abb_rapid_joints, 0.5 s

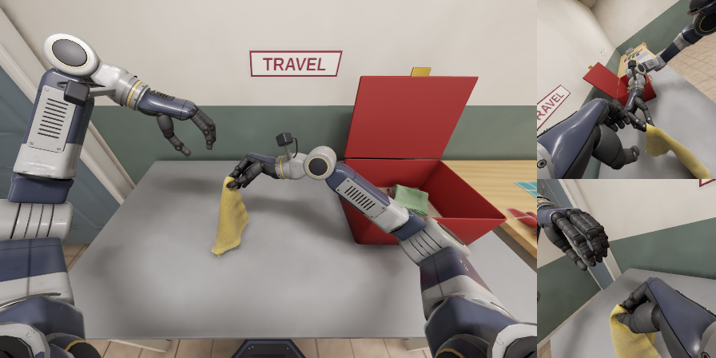R joints 29 67 -67 95 86 -48 48, 478 98 1069, -33 79 -52, 91 42 5, 0, tips 16 40 125, 20 53 126, 3 50 125, -13 47 122, -28 49 109. L joints 42 88 -41 72 113 -101 -35, 489 172 1174, -3 -25 -97, -19 95 -24, 41, tips 15 -19 124, 21 -75 125, 4 -75 125, -13 -75 122, -27 -77 109. Torso joints 539. Base. Head 0 42. Camera 118 1 1407, 74 0 -67, 0 -100 0
T_ROB_R: MoveAbsJ [28.7,67.1,-66.9,95.1,86.4,-48.2,48.4], vmax, fine, tool0;
T_ROB_R: g_MoveTo 0.0;
T_ROB_R: Set_thumb [15.5,40.3,124.8];
T_ROB_R: Set_index [20.2,52.8,126.3];
T_ROB_R: Set_middle [3.4,50.3,125.1];
T_ROB_R: Set_ring [-13.0,46.9,121.5];
T_ROB_R: Set_little [-27.6,49.0,109.2];
T_ROB_L: MoveAbsJ [42.2,87.9,-41.4,71.8,112.7,-101.2,-35.4], vmax, fine, tool0;
T_ROB_L: g_MoveTo 40.9;
T_ROB_L: Set_thumb [15.2,-18.9,124.0];
T_ROB_L: Set_index [20.9,-74.7,125.3];
T_ROB_L: Set_middle [4.1,-74.8,125.1];
T_ROB_L: Set_ring [-12.5,-74.9,121.6];
T_ROB_L: Set_little [-27.4,-76.9,109.1];
Set_torso [538.7];
Set_base [0.0,0.0,0.0];
Set_head [0.0,42.0];

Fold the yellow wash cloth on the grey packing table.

T_ROB_R: MoveAbsJ [29.2,78.1,-64.5,94.5,88.4,-57.6,43.6], vmax, fine, tool0;
T_ROB_R: Set_thumb [19.5,77.4,105.8];
T_ROB_R: Set_index [19.3,30.4,116.0];
T_ROB_R: Set_middle [4.5,41.4,119.9];
T_ROB_R: Set_little [-28.0,49.4,109.1];
T_ROB_L: MoveAbsJ [46.2,89.7,-42.5,72.5,112.5,-99.5,-25.7], vmax, fine, tool0;
T_ROB_L: g_MoveTo 41.3;
T_ROB_L: Set_thumb [14.6,-18.4,124.4];
T_ROB_L: Set_index [20.9,-74.5,125.3];
T_ROB_L: Set_middle [4.1,-74.7,125.2];
T_ROB_L: Set_ring [-13.0,-74.9,121.6];
T_ROB_L: Set_little [-27.3,-77.0,109.1];
Set_torso [537.0];
Set_base [0.0,-0.1,0.0];
